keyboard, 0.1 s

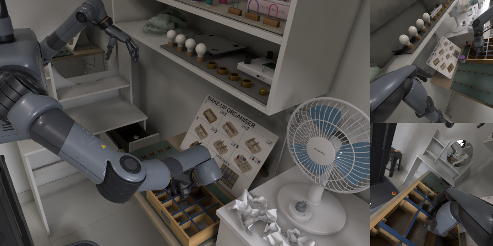R 29 821 796, -4 100 5, -59 -7 80, 19, tips 16 29 124, 25 64 125, 6 64 124, -13 41 60. L -245 456 1214, 0 100 0, -100 0 0, 96, tips 17 13 122, 29 -106 123, 6 -107 125, -18 -107 121. Base. Camera 1669, 3 54 84, 100 -6 0

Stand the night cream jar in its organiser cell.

R> r10 z31 thumb -1 -6 0 index 0 5 0 middle 0 5 0 ring 0 0 3
